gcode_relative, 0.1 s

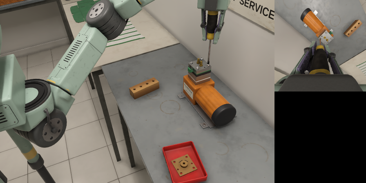R 798 47 274, 1 1 -100, -70 72 0, 24. Base. Camera 375 -552 665, 19 74 -64, 93 -34 -11

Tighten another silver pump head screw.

G91 G1 X0.0 Y-0.3 Z3.0 A0.0 B0.0 C-5.1 S0.0
